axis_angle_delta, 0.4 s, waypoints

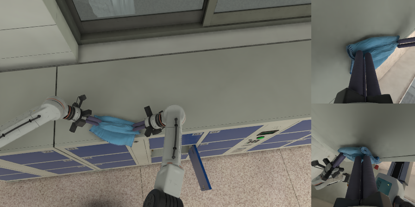R 663 -286 1026, -7 74 -67, 6 -66 -74, 9. L 684 -95 1024, 5 -57 -82, 7 -81 58, 9. Camera 343 -408 2153, 37 3 -93, 6 -100 0

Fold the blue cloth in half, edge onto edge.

right position: 0.1 0.0 -0.2; rotation: -0.67 -0.51 -0.54 0.2; gripper: 0.0
left position: 0.1 0.1 -0.2; rotation: 0.52 -0.36 0.77 0.1; gripper: 0.4
